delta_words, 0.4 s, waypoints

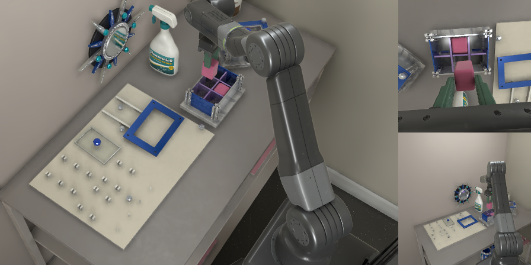R 134 1243 1097, 0 100 -1, -52 -1 -85, 35. Base. Camera 1445, 6 83 55, 100 -8 0

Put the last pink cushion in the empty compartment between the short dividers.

R right 5 down 23 away 10 cw 2 close 2
